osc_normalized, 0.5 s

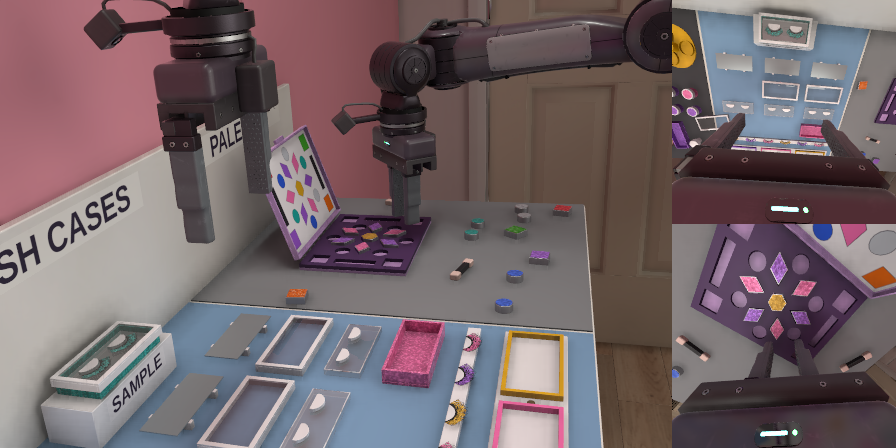R 421 -254 38, 0 0 -100, 62 -78 0, 31. L 469 201 208, 0 0 -100, 0 -100 0, 110. Base. Camera 212 715 391, 29 -89 -35, -96 -29 -7

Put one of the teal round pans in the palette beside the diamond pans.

[-0.485, -0.009, -0.005, -0.004, 0.007, -0.835, 0.44, -0.003, 0.001, 0.001, 0.000, 0.000, 0.000, -1.00, 0.000, 0.000, 0.000]
